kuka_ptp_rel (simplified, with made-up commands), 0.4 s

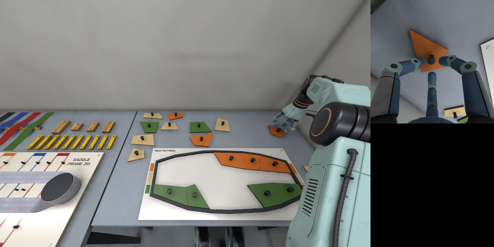R joints 32 41 55 6 74 -153, 535 -330 54, 1 -1 -100, -50 87 -1, 31, tips 0 -23 146, 20 12 147, -20 11 146. Torso joints 131. Base. Head 0 46. Camera 68 210 562, 69 0 -72, 0 -100 0

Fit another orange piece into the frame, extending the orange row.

PTP_REL {A1 -0.04, A2 0.78, A3 -1.40, A4 -0.06, A5 0.95, A6 0.09}
GRIP(30.9)
